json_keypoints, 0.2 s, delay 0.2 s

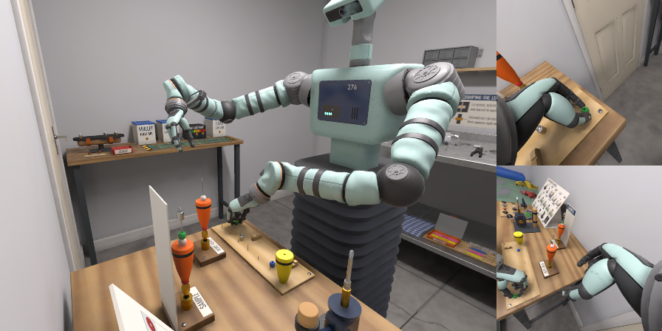R 537 -179 248, -24 35 -91, 82 57 0, 32, tips 13 9 105, 13 70 106, 5 36 62. L 432 -76 21, -10 -35 -93, -96 26 0, 5, tips 13 -26 104, 13 -51 106, 6 -37 62. Base. Camera 812 530 407, -55 -79 -28, -82 57 1
{"right": {"points": [566.3, -220.1, 357.1, 516.2, -193.3, 248.3, 558.8, -163.7, 248.4], "thumb": [12.8, 8.5, 104.6], "index": [12.9, 69.5, 105.7], "middle": [5.2, 36.5, 62.2]}, "left": {"points": [443.7, -33.7, 132.7, 420.0, -72.5, 21.0, 443.9, -79.0, 20.9], "thumb": [12.7, -26.4, 104.2], "index": [13.0, -50.6, 105.8], "middle": [5.5, -36.9, 62.3]}, "base": [0.0, 0.0, 0.000]}

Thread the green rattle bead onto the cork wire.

{"right": {"points": [566.3, -220.2, 357.1, 516.1, -193.5, 248.3, 558.8, -163.8, 248.3], "thumb": [12.9, 7.9, 104.6], "middle": [5.2, 36.6, 62.0]}, "left": {"points": [443.9, -33.2, 137.2, 422.5, -72.7, 25.5, 441.8, -78.0, 25.5], "thumb": [13.6, -30.4, 103.3], "index": [14.0, -45.2, 104.0], "middle": [5.5, -36.9, 59.8]}, "base": [0.1, -0.2, 0.000]}
